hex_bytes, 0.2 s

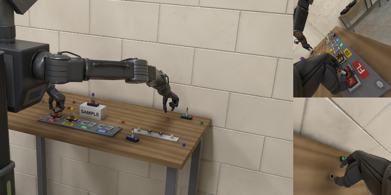R 149 648 1781, 0 100 0, 80 0 59, 17, tips 13 18 105, 13 60 105, 5 37 62, -8 33 56, -18 33 50. L -401 668 1721, -1 100 0, -93 -1 36, 7, tips 14 -25 91, 15 -51 91, 5 -37 54, -8 -35 48, -18 -35 44. Base. Camera 1567, 2 31 95, 100 -5 0

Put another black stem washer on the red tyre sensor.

800800800800800800C8D80080080080080080080080080080080080080080080080180D80D800800800E927F58338197F37CC80D800800800800800800800800800800800800
